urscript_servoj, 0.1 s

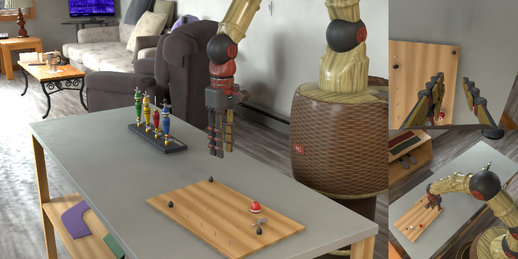R joints -15 16 36 91 -1 37 86, 561 144 136, 0 -1 -100, -94 -34 1, 38. Torso joints 287. Base. Camera 1148 1339 628, -37 -88 -31, -92 39 -3
servoj([-0.2670, 0.2761, 0.6263, 1.5880, -0.0134, 0.6506, 1.4981])
rq_move(183)
set_torso([0.287])
set_base([0.000, 0.000, 0.0000])

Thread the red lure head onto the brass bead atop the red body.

servoj([-0.3539, 0.3237, 0.6286, 1.5500, 0.0008, 0.6335, 1.5598])
